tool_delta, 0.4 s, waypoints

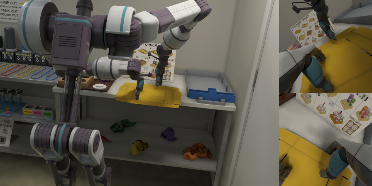R 170 613 1798, -7 86 -50, 13 50 86, 56, tips 21 20 153, 30 97 155, 6 96 154. L 36 629 1662, 1 99 11, -15 11 -98, 101, tips 21 3 153, 30 -118 155, 6 -118 154. Base. Camera 1452, 2 35 93, 100 -6 0

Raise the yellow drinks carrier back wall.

R500462493500500500499t500500500i500499500m500499500 L500500515489500500499t500499501i500500500m500500500 B500500500
